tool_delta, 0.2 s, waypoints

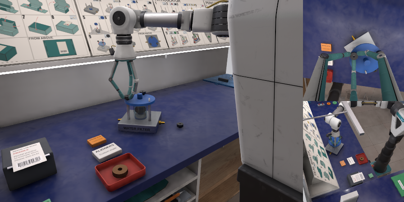R -102 265 783, 0 100 0, 96 0 29, 21, tips 0 -16 198, 16 9 198, -13 9 199. Base. Camera 408, -1 35 94, 100 2 0

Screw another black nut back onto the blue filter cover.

R502500501499500626485t500510498i481493493m516492494 B501500500
